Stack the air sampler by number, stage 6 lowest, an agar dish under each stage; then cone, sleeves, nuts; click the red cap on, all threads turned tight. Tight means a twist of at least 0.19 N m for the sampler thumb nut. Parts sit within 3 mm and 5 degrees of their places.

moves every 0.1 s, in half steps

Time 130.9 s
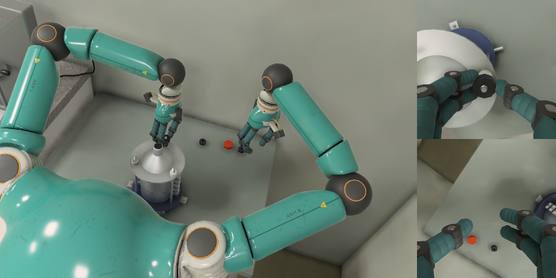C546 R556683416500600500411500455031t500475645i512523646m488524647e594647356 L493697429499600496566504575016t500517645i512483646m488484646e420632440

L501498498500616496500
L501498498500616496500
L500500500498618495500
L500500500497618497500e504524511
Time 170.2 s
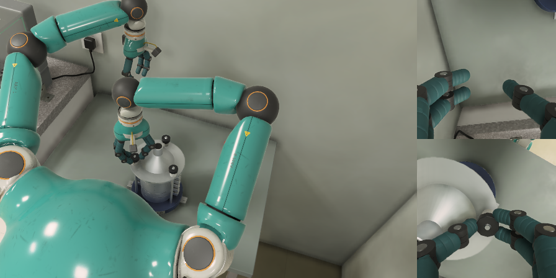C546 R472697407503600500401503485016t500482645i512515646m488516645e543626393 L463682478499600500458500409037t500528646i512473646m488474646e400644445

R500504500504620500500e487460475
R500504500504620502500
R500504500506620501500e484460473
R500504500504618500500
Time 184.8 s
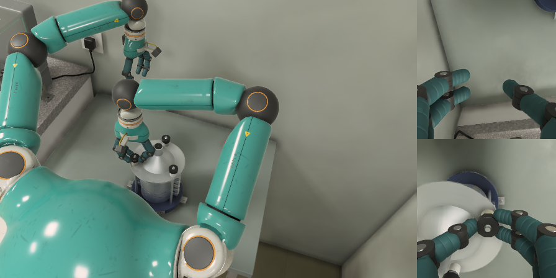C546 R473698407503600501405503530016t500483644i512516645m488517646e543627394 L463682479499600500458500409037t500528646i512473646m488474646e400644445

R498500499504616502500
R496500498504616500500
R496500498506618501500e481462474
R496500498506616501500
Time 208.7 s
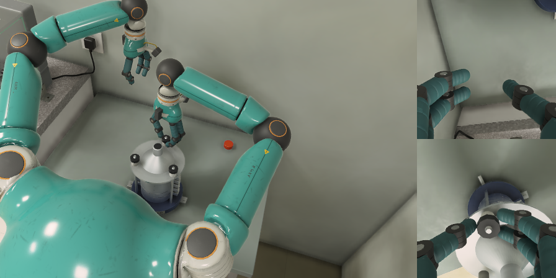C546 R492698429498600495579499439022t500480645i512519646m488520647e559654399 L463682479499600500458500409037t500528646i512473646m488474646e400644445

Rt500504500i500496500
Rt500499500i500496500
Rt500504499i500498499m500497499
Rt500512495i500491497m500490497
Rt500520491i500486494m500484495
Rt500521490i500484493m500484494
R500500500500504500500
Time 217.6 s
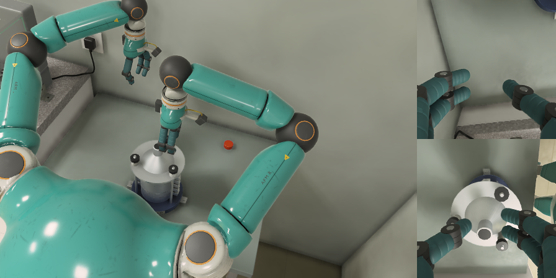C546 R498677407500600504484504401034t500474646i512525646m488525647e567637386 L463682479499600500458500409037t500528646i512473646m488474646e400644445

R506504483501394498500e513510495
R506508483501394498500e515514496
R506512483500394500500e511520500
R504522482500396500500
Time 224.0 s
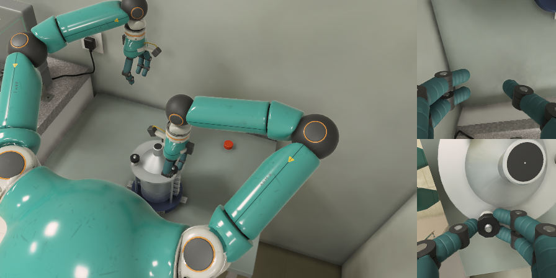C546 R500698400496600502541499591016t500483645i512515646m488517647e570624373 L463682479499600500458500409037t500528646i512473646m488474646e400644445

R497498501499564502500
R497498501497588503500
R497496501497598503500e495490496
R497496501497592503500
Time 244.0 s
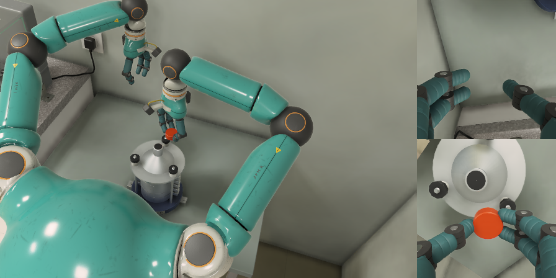C546 R495682419500600500445500584025t500479644i512521646m488521646e562632387 L463682479499600500458500409037t500528646i512473646m488474646e400644445

R452478456
R470496473497500501500
R488500488
hold
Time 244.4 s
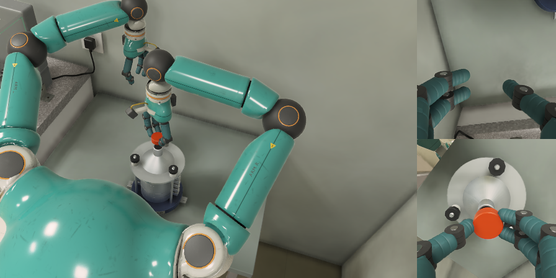C546 R488679412500600499445501584025t500479644i512521646m488521646e558629388 L463682479499600500458500409037t500528646i512473646m488474646e400644445

hold
R502514501
R504526502
R504532502
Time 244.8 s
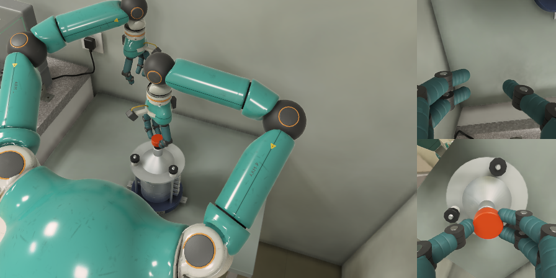C546 R488682412500600499445501584025t500479644i512521646m488521646e559630389 L463682479499600500458500409037t500528646i512473646m488474646e400644445

R502530501
R500526500
R500522500
R500522500
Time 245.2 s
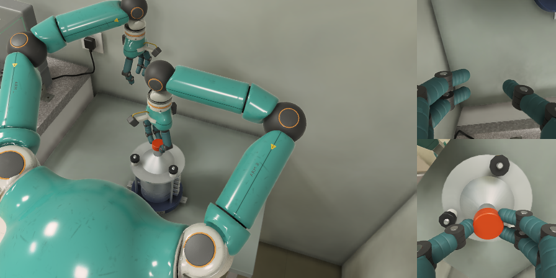C546 R488687412500600499445500584024t500479644i512521646m488521646e559633390 L463682478499600500458500409037t500528646i512473646m488474646e400644445

R499524502
R499522502
R501524503
R501522503500500500500
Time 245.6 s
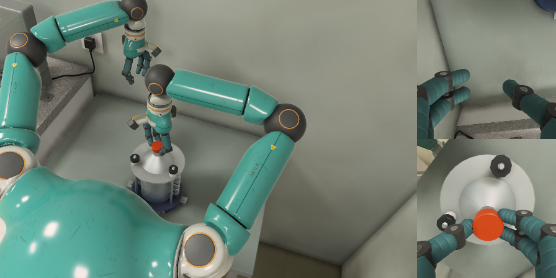C546 R488689412499600500445500584024t500479644i512520645m488520645e560634390 L463682478499600500458500409037t500528646i512473646m488474646e400644445

hold
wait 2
R501514503
R501506503
R499498502e496494498
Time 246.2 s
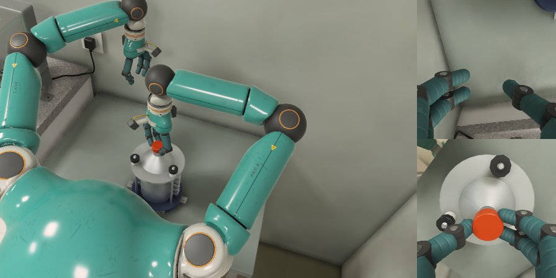C546 R488689412499600500445499584024t500479644i512520646m488520645e560634390 L463682478499600500458500409037t500528646i512473646m488474646e400644445

R499494502e497492497
R499494502e499494497
Re499494497
hold
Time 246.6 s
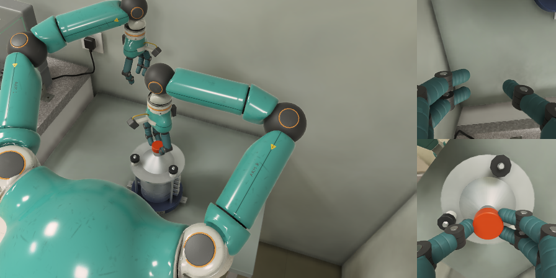C546 R488688412500600500445500583024t500479644i512521646m488520646e559633389 L463682479499600500458500409037t500528646i512473646m488474646e400644445

hold
R499494502t500522491i500482494m500482494
Rt500508497i500494498m500494498
R499492502t500499500i500501500m500501500
R499490502t500498500i500502500m500502500
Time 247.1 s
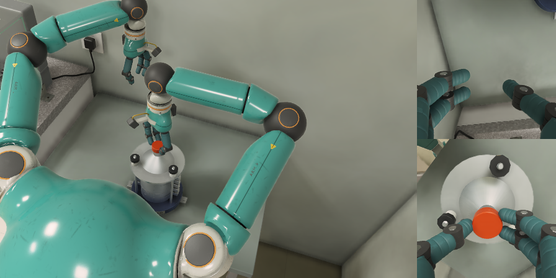C546 R488688412500600500445500584029t500476645i512522646m488522646e559632389 L463682479499600500458500409037t500528646i512473646m488474646e400644445

R500484500t500498500i500503500m500503500
R506478501t500498500i500504500m500504500
R529472509t500493500i500508500m500508500
R554470517
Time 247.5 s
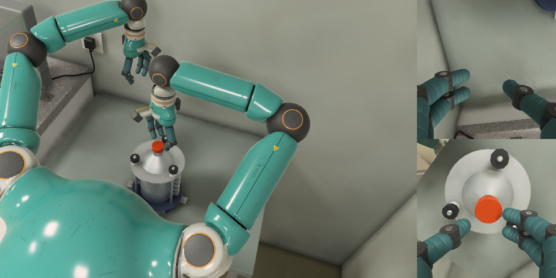C546 R492682413500600500445500583039t500471645i512528647m488527646e561631387 L463682479499600500458500409037t500528646i512473646m488474646e400644445

R579478525m500505500
R594490529
R599496534t500499500i500501500
R599498534e548516462
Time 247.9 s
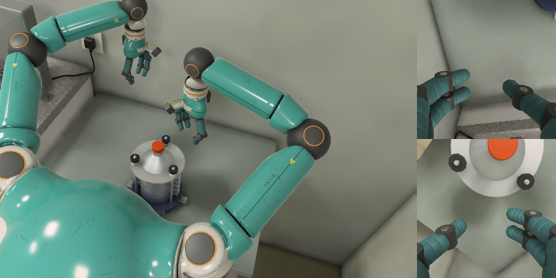C546 R512680420499600500445500583045t500468645i512531646m488531646e572635381 L463682479499600500458500409037t500528646i512473646m488474646e400644445

R599498534
R600496532
R600496532
R599496534
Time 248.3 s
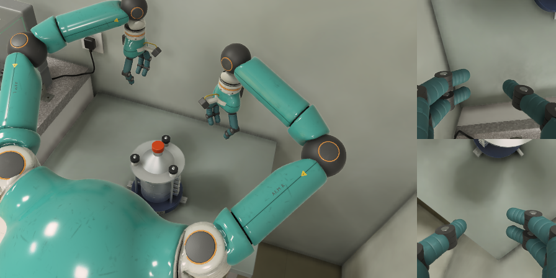C546 R533679427499600500445500583046t500468645i512531646m488531646e581639374 L463682479499600500458500409037t500528646i512473646m488474646e400644445

R591496532
R580498527
R559498520e509504489
R536498512e503496493
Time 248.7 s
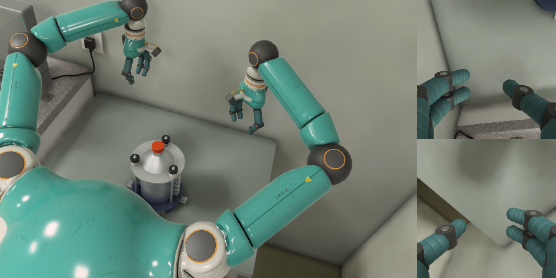C546 R548678433499600500445500583046t500468645i512531646m488531646e584641371 L463682479499600500458500409037t500528646i512473646m488474646e400644445

R517498506
hold
hold
hold
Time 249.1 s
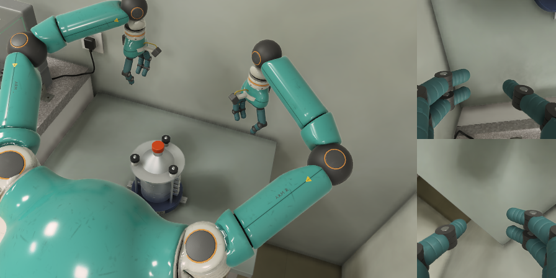C546 R550678433500600500445500583046t500468645i512531646m488531646e584641370 L463682479499600500458500409037t500528646i512473646m488474646e400644445

hold
hold
hold
hold
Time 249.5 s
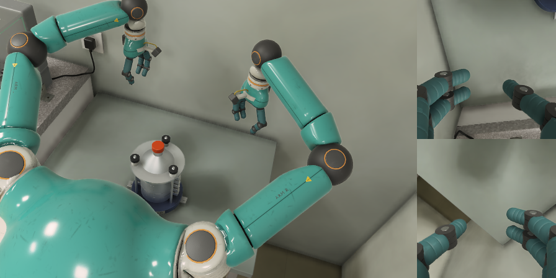C546 R550678433500600500445500583046t500468645i512531646m488531646e584641370 L463682479499600500458500409037t500528646i512473646m488474646e400644445

done
